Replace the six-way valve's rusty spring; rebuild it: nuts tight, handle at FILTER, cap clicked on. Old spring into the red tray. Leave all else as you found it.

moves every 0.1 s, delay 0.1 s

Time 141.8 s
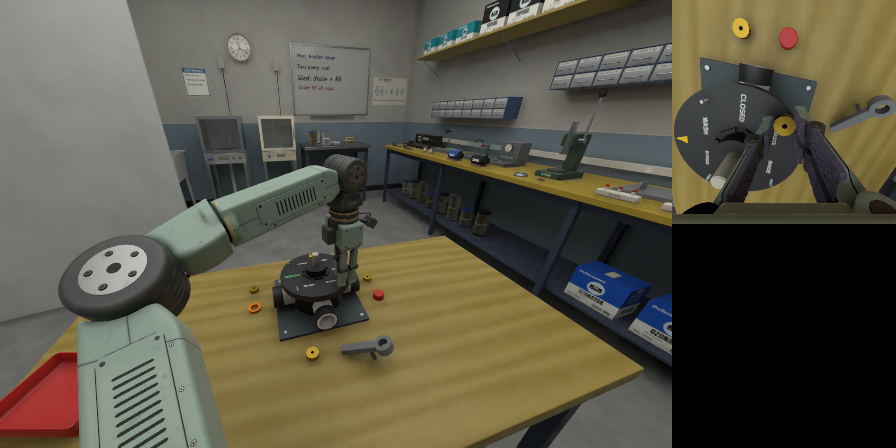C525 R504587366500600500555500417024e440545305

R500500500500442499500
R500500500500443499500e499501500
R500500500500441500500e500499499
R500500500500443500500e500504502
R500500500500441500500e500499499
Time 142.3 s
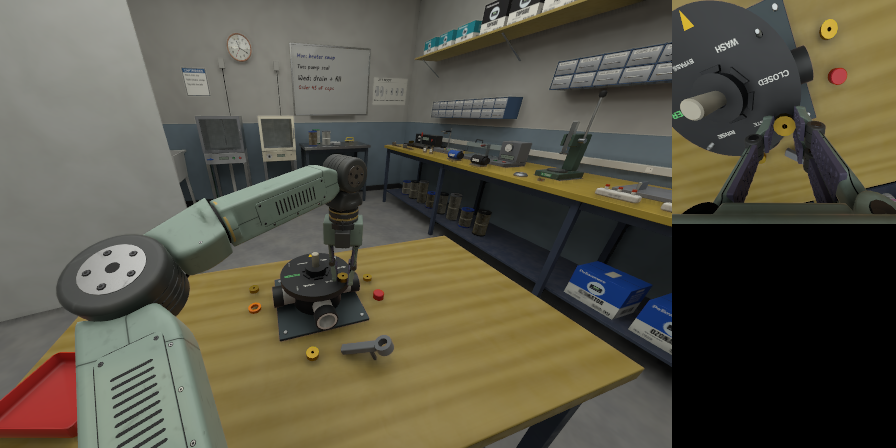C525 R504586366500600500600500505024e440544305

R500500500500442500500e499503501
R500500500500441500500
R500500500500442500500e500499500
R500500500500443500500e500500500
R500500500500442500500e500503502
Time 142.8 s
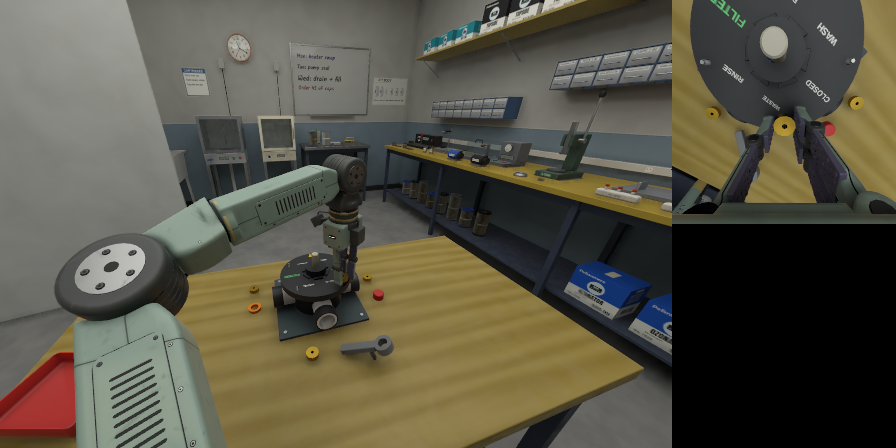C525 R504586366500600500548500588024e440544305

R500500500500443500500e500500500
R500500500500450500500
R500500500500462500500
R500500500500478500500
R500500500500491500500
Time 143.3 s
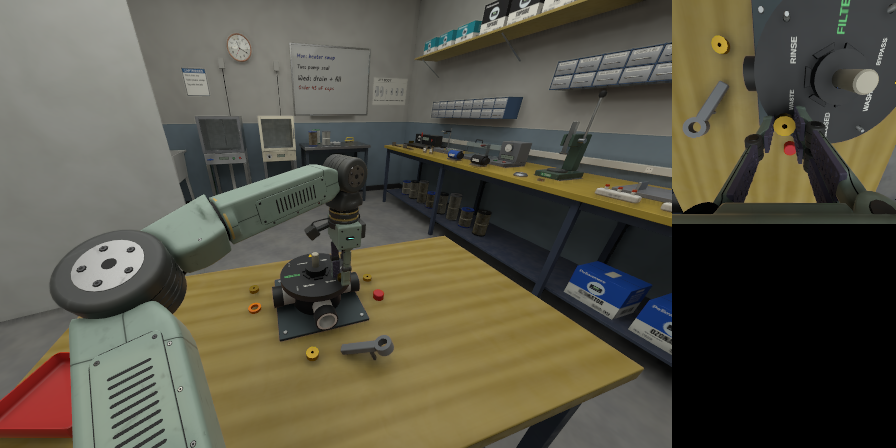C525 R504586366500600500466500594024e441542304

hold
hold
R500500500500506500511
R500500500500514500500
R500500500500531500500e498513507
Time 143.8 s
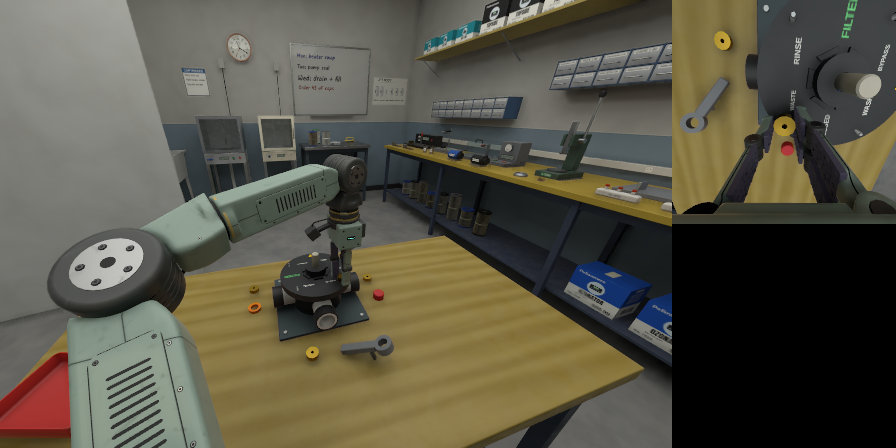C525 R504586366500600500468500595027e441542303

R500500500500548500500
R500500500500556500500
R499500500500557500500
R500500500500559500500
R500500501500558500500
